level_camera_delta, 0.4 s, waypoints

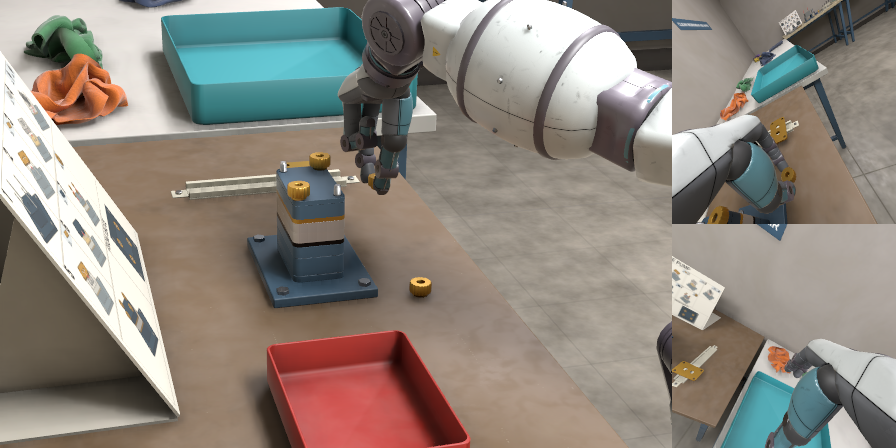R 57 140 1794, 0 100 0, -99 0 -13, 119, tips 21 -14 152, 30 130 154, 6 130 155. L 52 503 1297, -1 100 -1, 43 0 -90, 7, tips 22 -39 152, 23 -77 155, 9 -56 79. Camera 585, 0 40 92, 100 -1 0

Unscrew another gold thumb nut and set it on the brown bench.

R500500500 L503552502500535499493t501486496i502516495m500500500
